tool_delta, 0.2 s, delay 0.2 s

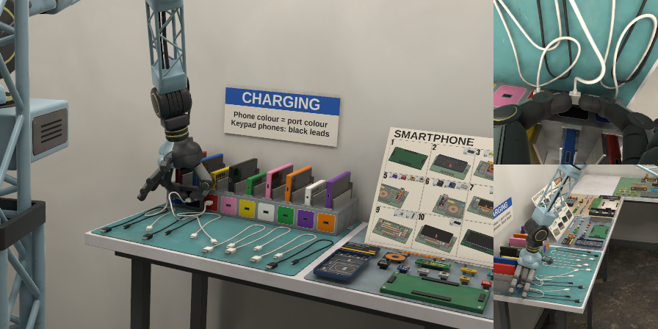R -131 459 1777, 18 96 20, -91 9 39, 8, tips 0 -17 159, 30 126 155, 0 14 161, -30 126 156. Camera 495, 1 20 98, 100 -5 0

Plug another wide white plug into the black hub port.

R497499501500501500492t500521486i500500500m500468476r500500500
